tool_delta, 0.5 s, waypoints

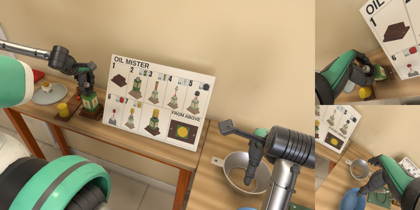R 249 459 302, 0 100 0, 43 0 90, 96, tips 15 -12 123, 21 106 124, 4 106 125, -13 107 122, -28 104 102. L -276 559 708, -1 100 0, -17 -1 -98, 37, tips 15 -15 124, 24 -68 125, 6 -67 125, -10 -40 60, -21 -40 55. Base. Camera 705, 2 68 74, 100 -3 0

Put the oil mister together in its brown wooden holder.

R500500500 L504502503500500597485t501479497i499509498m500510497r500499496l500498496 B500500500
